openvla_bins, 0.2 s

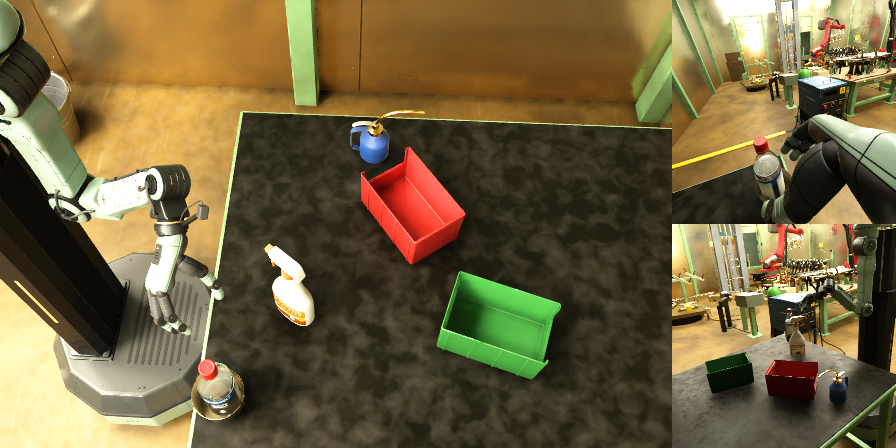R -271 172 1381, 53 72 45, -63 69 -37, 76, tips 19 9 149, 28 104 150, 5 104 150, -16 104 145. Camera 1552, -1 -49 -87

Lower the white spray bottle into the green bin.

150 101 129 125 125 118 128 128 132 128 128 123 128 128 123 128 128 122 128
